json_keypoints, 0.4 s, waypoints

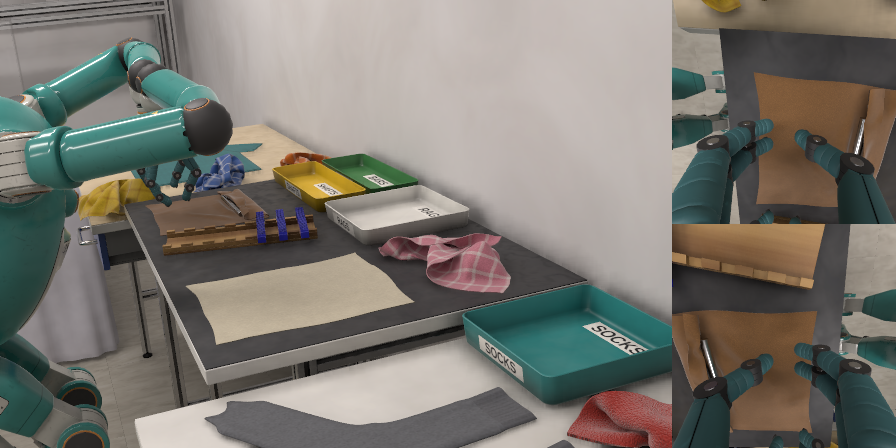R 369 -79 66, 4 0 -100, -100 3 -4, 22, tips 0 -20 145, 12 19 147, -12 19 147. L 369 61 64, 3 0 -100, 100 -3 3, 23, tips 0 20 146, 12 -20 147, -12 -19 147. Base. Camera 115 -1749 498, 32 90 -30, 93 -36 -8
{"right": {"points": [364.3, -79.5, 186.1, 389.7, -79.5, 67.0, 347.4, -78.4, 65.5], "thumb": [0.0, -20.4, 145.3], "index": [11.5, 19.3, 146.7], "middle": [-11.5, 18.8, 146.5]}, "left": {"points": [364.9, 60.8, 183.7, 390.2, 60.7, 64.5, 347.6, 61.8, 63.0], "thumb": [0.0, 20.4, 145.7], "index": [11.5, -19.5, 146.8], "middle": [-11.5, -19.3, 146.9]}, "base": [0.0, 0.0, 0.000]}

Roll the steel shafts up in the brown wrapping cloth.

{"right": {"points": [361.4, -80.5, 182.1, 379.7, -80.1, 61.6, 337.6, -78.9, 62.6], "thumb": [0.0, -20.3, 145.3], "index": [11.5, 19.2, 146.7], "middle": [-11.5, 18.7, 146.6]}, "left": {"points": [362.3, 60.4, 178.4, 380.8, 61.1, 57.9, 337.9, 62.2, 59.0], "thumb": [0.0, 21.0, 145.8], "index": [11.5, -19.4, 146.8], "middle": [-11.5, -19.2, 146.9]}}
